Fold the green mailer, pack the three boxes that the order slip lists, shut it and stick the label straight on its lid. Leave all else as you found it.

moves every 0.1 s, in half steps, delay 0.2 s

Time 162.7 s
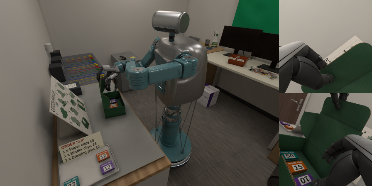C532 R445647492501586449445458428051t515514624i521580626m504580625e502641584 L434609461432571481564570531000t514459623i519447625m502446626e496582407

Rt494486499 L483536498492500523500
L480538497493500516500
L477540497494500515500
Rt495486499 L479542496496500514500t505478490i500518492m503514492
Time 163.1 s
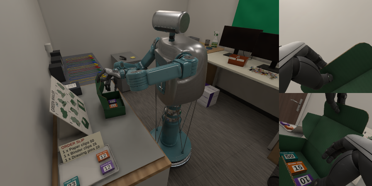C532 R445647492501586449445458428051t515514625i521580626m504580625e502641584 L432612460419554478548584527000t514458623i519446625m502445626e495586409

L480542497495500512500
L481542499495500512500i499516493
L479538500497500511500i496513494m503513494
Rt495487499 L481536499498500508500e505540509
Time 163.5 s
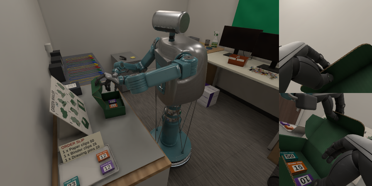C532 R445647492501586449445458428051t515514624i521580626m504580625e502641584 L428618459413543476538590523000t515459623i525449624m502446625e495592412

L487526501497502504500t505475488e506532503
L495514503e504516500
Rt496488500 L507498508500500496500e504508495
Rt496489500 L519486510502500492500e508510486
